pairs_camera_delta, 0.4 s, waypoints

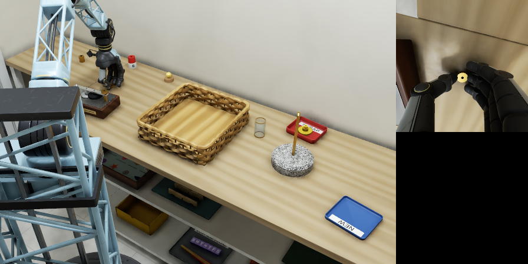R -406 -227 2080, 2 79 61, 43 -55 71, 21, tips 0 -22 175, 30 17 177, 0 22 179, -30 17 177. Base. Camera 1887, -2 -80 -60

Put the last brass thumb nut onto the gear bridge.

position x=-4 y=-46 z=-39 rotation rx=-1.0 ry=-19.5 rz=-14.3 grip=-15 thumb thumb_x=+0 thumb_y=+4 thumb_z=-1 index index_x=+0 index_y=+0 index_z=+0 middle middle_x=+0 middle_y=-5 middle_z=-1 ring ring_x=+0 ring_y=+0 ring_z=+0 | base forward=+0 left=+0 turn_left=+0.0
